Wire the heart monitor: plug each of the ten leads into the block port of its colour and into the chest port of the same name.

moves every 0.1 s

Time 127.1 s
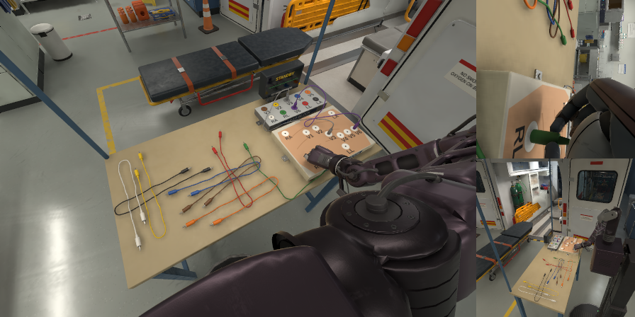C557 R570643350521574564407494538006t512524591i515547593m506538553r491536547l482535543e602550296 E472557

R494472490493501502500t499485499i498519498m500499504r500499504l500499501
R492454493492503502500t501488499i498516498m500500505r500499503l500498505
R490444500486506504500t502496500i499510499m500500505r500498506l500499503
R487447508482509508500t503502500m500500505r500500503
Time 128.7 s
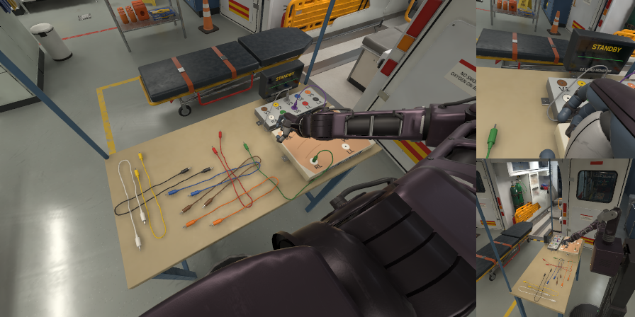C557 R531623360455589508514498599021t514516591i514562592m506536563r492534556l482533550e599550301 E472557

R454541509503545512500
R457547507504543510500
R464550505503539507500
R471549503503533503500
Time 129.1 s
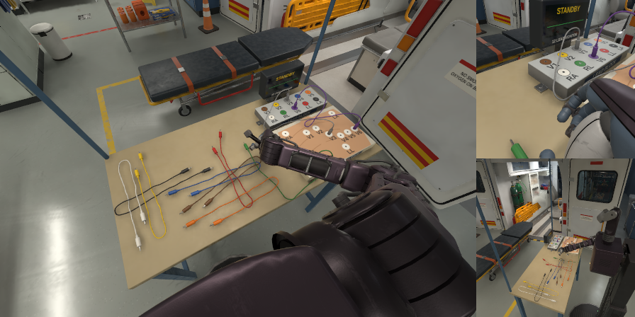C557 R516641364455582536564501577021t514516591i514562592m506536563r492534556l482533550e581594297 E472557

R479541502502525501500
R486531501502517500500
R493516501502509500500
hold
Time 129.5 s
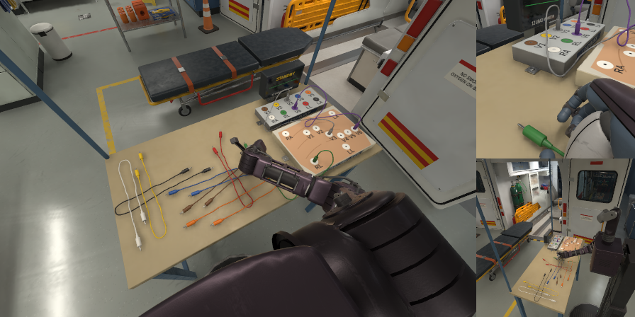C557 R511651365463581546579500561021t514516591i514562592m506536563r492534556l482533550e565608294 E472557

R499501499
R500500499500500499500
hold
hold
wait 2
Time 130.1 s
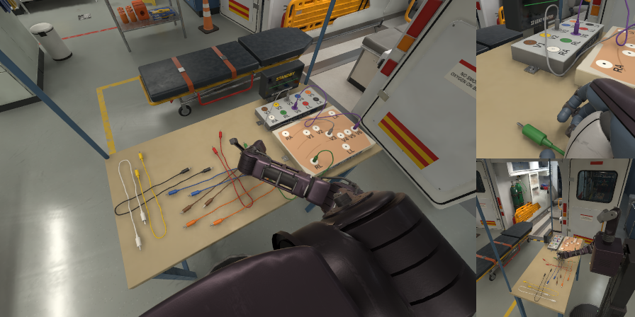C557 R511651365464581546579500561021t514516591i514562592m506536563r492534556l482533550e564608293 E472557

hold
R500500499
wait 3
R497506508499501499500t501505500i501495500
R495512515498501498500
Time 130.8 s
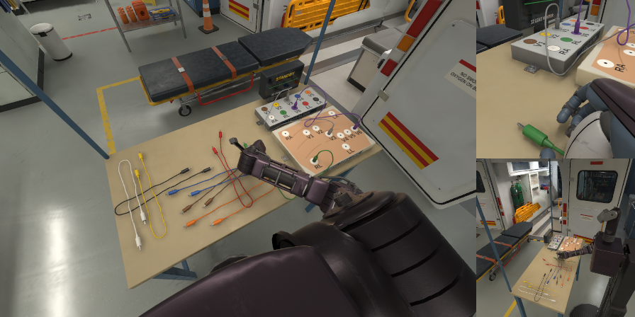C557 R511653367465582546579500561017t514518591i514560592m506536563r492534556l482533550e564608294 E472557

R494516514i500495500
R496514508t500502500i500495500
R498509502t500502500i501495500
Rt500502500i501495500
